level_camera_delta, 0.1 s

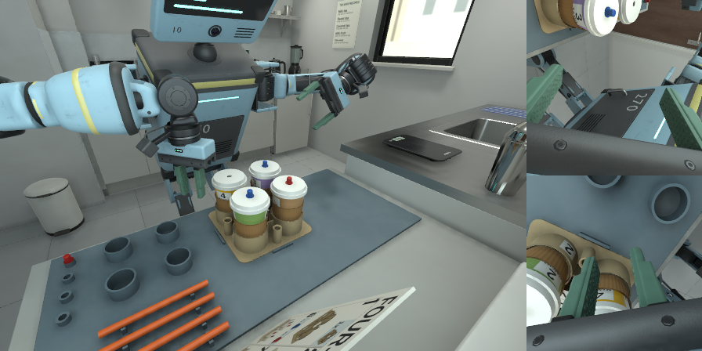R -158 286 453, 0 100 -1, -95 0 30, 32. L 140 170 715, -77 54 -35, -54 -84 -10, 97. Base. Camera 446, 0 48 88, 100 -1 0

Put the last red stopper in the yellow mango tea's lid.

R449514488500500501500 L500500500500500500499 B500500500
